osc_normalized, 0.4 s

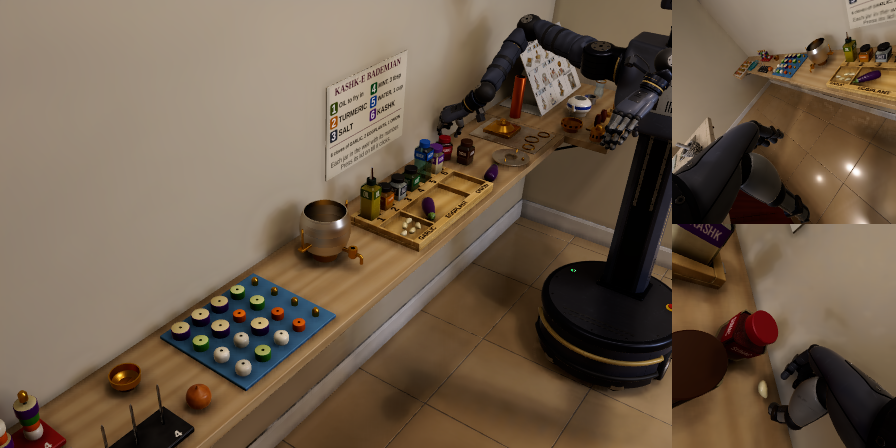R 216 -665 56, -28 -20 -94, 57 -82 0, 24, tips 15 19 124, 15 72 125, 6 43 74, -10 40 66, -21 39 60. L 545 15 367, 0 0 -100, -93 37 0, 96, tips 15 12 123, 21 -106 124, 4 -106 125, -13 -107 122, -28 -104 102. Base. Camera 2405 473 1192, -68 -51 -53, -61 79 1

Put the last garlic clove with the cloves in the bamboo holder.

[0.002, -0.003, -0.148, -0.011, -0.008, -0.014, 0.55, 0.001, 0.000, 0.000, -0.006, -0.003, -0.001, 0.000, 0.000, 0.000, 0.008, 0.000, -0.001, -0.006, 0.000, 0.004, 0.000, 0.000, 0.000, 0.000, 0.000, 0.000, -1.00, 0.000, 0.000, 0.000, 0.000, 0.000, 0.000, 0.000, 0.000, 0.000, 0.000, 0.000, 0.000, 0.000, 0.000, 0.000, 0.000, 0.000, 0.000]
